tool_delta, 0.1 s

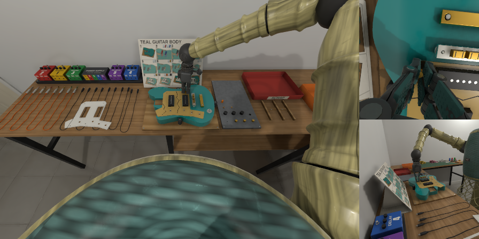R 40 553 613, 0 100 0, -19 0 -98, 8. Base. Head 7 55. Camera 636, 0 82 57, 100 0 0

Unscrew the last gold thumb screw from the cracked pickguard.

R500501502500500483492 B500500500 E500500
